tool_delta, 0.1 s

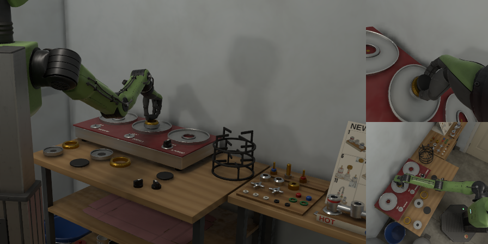R -128 621 2059, 0 100 1, 50 -1 87, 47, tips 15 16 124, 24 78 125, 7 78 125, -10 43 55. Base. Camera 1559, 1 30 95, 100 -2 0

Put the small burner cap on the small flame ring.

R500500511500500500485t501513498i499494499m500494499r500500500 B500500500
